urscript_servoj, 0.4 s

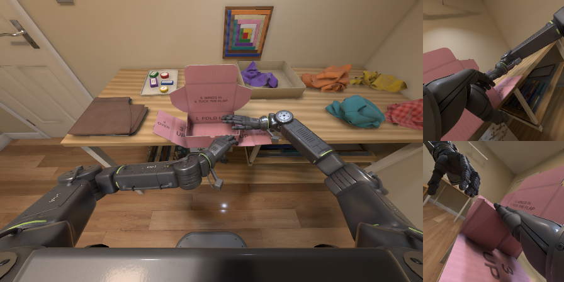R joints 45 38 -50 72 131 -63 -78, 541 -103 818, -3 64 -77, 18 76 63, 25, tips 48 86 63, 22 120 82, 3 129 86, -15 122 82, -32 104 71. L joints 47 33 -81 129 -9 -54 76, 418 -74 853, 35 -49 -80, -70 43 -57, 62, tips 13 -3 104, 18 -77 106, 3 -78 105, -10 -79 102, -23 -79 90. Torso joints 630. Base. Head 0 52. Camera 126 -1 1293, 62 0 -79, 0 -100 0
servoj([0.7849, 0.6567, -0.8647, 1.2594, 2.2886, -1.0932, -1.3569]) # right
rq_move(175) # right
set_thumb([0.048, 0.086, 0.063]) # right
set_index([0.022, 0.120, 0.082]) # right
set_middle([0.003, 0.129, 0.086]) # right
set_ring([-0.015, 0.122, 0.082]) # right
set_little([-0.032, 0.104, 0.071]) # right
servoj([0.8225, 0.5779, -1.4218, 2.2549, -0.1527, -0.9402, 1.3238]) # left
rq_move(60) # left
set_thumb([0.013, -0.003, 0.104]) # left
set_index([0.018, -0.077, 0.106]) # left
set_middle([0.003, -0.078, 0.105]) # left
set_ring([-0.010, -0.079, 0.102]) # left
set_little([-0.023, -0.079, 0.090]) # left
set_torso([0.630])
set_base([0.000, 0.000, 0.0000])
set_head([0.0002, 0.9065])

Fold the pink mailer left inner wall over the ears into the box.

servoj([0.7825, 0.6459, -0.8728, 1.2392, 2.2879, -1.0986, -1.3506]) # right
rq_move(170) # right
set_thumb([0.048, 0.085, 0.063]) # right
set_middle([0.003, 0.129, 0.085]) # right
set_ring([-0.015, 0.121, 0.082]) # right
set_little([-0.034, 0.100, 0.074]) # right
servoj([1.0632, 0.9552, -1.4825, 2.4298, 0.2941, -0.6895, 1.1034]) # left
rq_move(85) # left
set_thumb([0.013, -0.005, 0.104]) # left
set_index([0.018, -0.074, 0.106]) # left
set_middle([0.003, -0.074, 0.105]) # left
set_ring([-0.010, -0.075, 0.102]) # left
set_little([-0.023, -0.075, 0.092]) # left
set_base([0.000, 0.000, 0.0001])
